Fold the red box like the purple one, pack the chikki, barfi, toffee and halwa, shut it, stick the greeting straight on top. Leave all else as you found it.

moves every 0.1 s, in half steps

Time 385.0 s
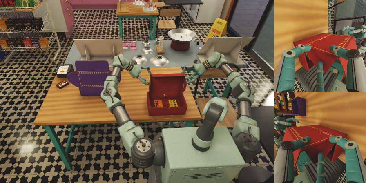C542 R585696502424564495561569461058t500463647i532519647m469520647e650670438 L520696499576564504556431545059t500537646i532481647m468480646e466672427

R488498485512500501500m499498500 L512498486510500500500m499502501
R496498481518500502500m498498500 L506498480517500500500
R499502473521502502500m498498500 L504502473522500500500
R499506466526502501500m498498500e559520470 L504506466528500502500
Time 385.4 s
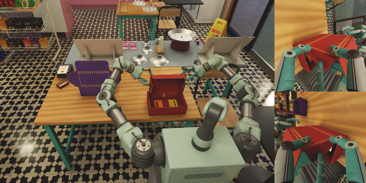C542 R584696499423564502560573469058t500463647i532519647m469518646e656672435 L521696496576564511556427538058t500537646i532481647m469482647e460675424

R500510461532500502500 L503510461532498502500
R501514455539500503500 L503514456539498503500
R503520449547500503500m497499501 L502518451548500501500
R503524446554500503500 L504526445552502502500m498500500
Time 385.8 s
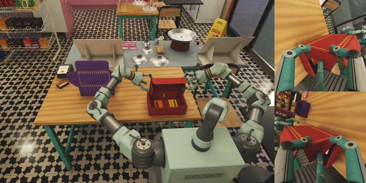C542 R585700492423561519559580489058t500462647i532519647m468518646e670678427 L521699488575560528558420518058t500537646i532481647m469482647e448684414

R502532443558500503500 L505532443557500502500
R500534447557500505500 L504534447557500502500m498500500
R501536452554500505500t500501500m499500501 L504536452555500501500
R500534461548498504500 L504536462549502502500t500499501
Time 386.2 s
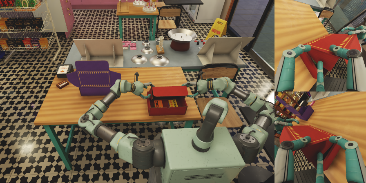C542 R585705485421550536558581514059t500462647i532519647m468518647e682687415 L522704481574550545559420493059t500538646i532481647m468482646e438695400

R500534468544498503500m499500500 L504534469545502501500
R498530474539500503500 L502530475539500503500
R500528478535500502500t500501500m499501500 L502528479535500502500t500499500
R500520483528500502500 L502522482528500502500
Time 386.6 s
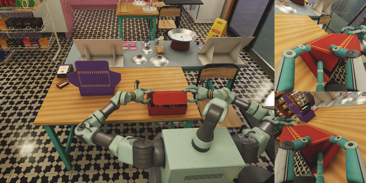C542 R585710480421538548556575535058t500463647i532519647m468518647e687693408 L522710476573538557560425472059t500537647i532481647m468482646e434702391

R500512490 Lm498500501
Lt500499499
hold
hold
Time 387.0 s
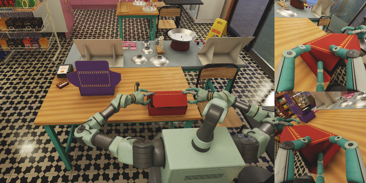C542 R585712479420534550556573540058t500463647i532519647m468519647e688695406 L522712475573535559561428467059t500537647i532481647m468481647e433704389

R500496500497494491500m499499500 L483476496
R502492501495488482500 L468454490494496501500m499501500
R502490504492484476500 L474436470474484506500
R503490502491482477500t500502499 L495436451452472513500t500501500m501501499
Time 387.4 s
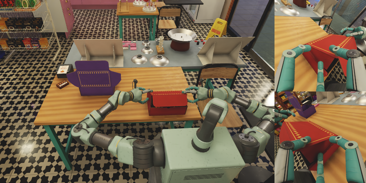C542 R586711480421544543561568541059t500463647i532519647m467519647e687691409 L518705472569542559564426477059t500536646i532481647m466482647e431699388

R503492502491482477500 L517440436436460517500
R505492503490482476500m501500500 L529446433429454519500m501500500
R505490503491482474500 L537450431426452520500m501499500
R505490503491482474500 L538454429425452522500
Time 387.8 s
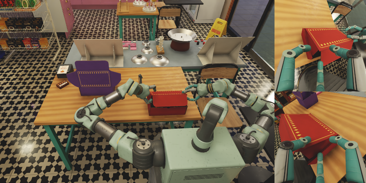C542 R586711480425558531565561545058t500463646i532519647m467518647e683685414 L523696460547573550571435527059t500537646i532481647m468482647e435683401

R503492499493486481500 L551466428429450519500
L568480428437446515500
L590506438459444506500
L607532449484446499500
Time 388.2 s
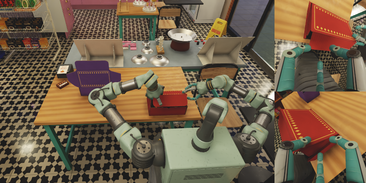C542 R587710480427563526567558546058t500463646i532519647m468518647e681682417 L536695448527590534558456569059t500537646i532481647m468481647e452666418

L618554462503450495500e623514579
Rt500501500 L619562470511454491500e633522571
L606562490518468488500
L585560507521482487500e580530532
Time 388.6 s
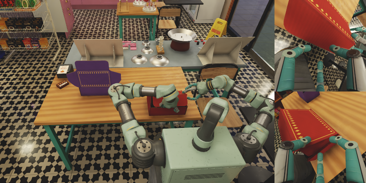C542 R587710480427563526567558546059t500463646i532519647m468518647e681681417 L556706445522586547537448577059t500537646i532481647m468481647e475669431

L550556522518494491500e534524514
Rt500502500 L521552526e503516502
L502542526e488510497
L494534523e486514495
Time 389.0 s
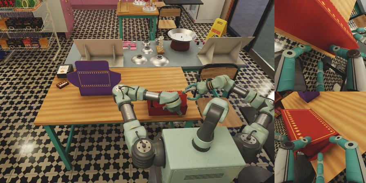C542 R587710480427563526567558546058t500464647i532519647m468518647e681682417 L561714449523582553534442574059t500537646i532481647m468481647e479671433

L496524524e488514497
Rt500499500 L496520524
R499500497 L497518522
R499506494 L497520515t500500501
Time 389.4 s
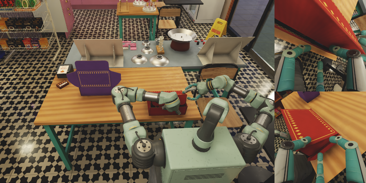C542 R587711480427563526567558546058t500463647i532519647m468518647e681682417 L561719454524582552534443574058t500536646i532481647m468481647e478674432

R498512492 L497522505t500501501
R498516489 L498524496
R498518489 L500524490
R498516492 L501520488t500502501
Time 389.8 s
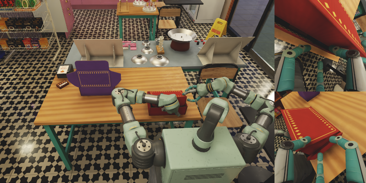C542 R587714479427563526567558546059t500463647i532519647m468518647e682683416 L561724454524582552534443574057t500535647i532481647m468481647e477677432

R497512493 L500512490t500503501
L499506494
Rt500501500
L498498499t500503500
hold
